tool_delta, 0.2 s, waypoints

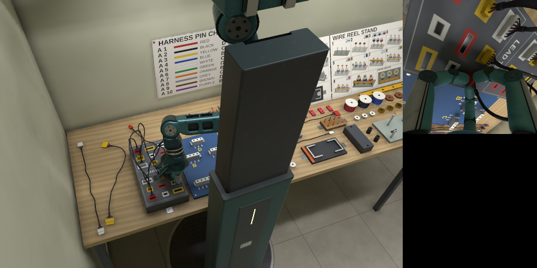R -92 1093 773, -14 97 20, -36 -23 90, 11, tips 0 -11 137, 13 7 138, -13 8 138. Base. Camera 1924, 1 75 67, 100 -2 0

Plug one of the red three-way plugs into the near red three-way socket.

R501495503500501501489t500500500i480488483m522487481 B500500500
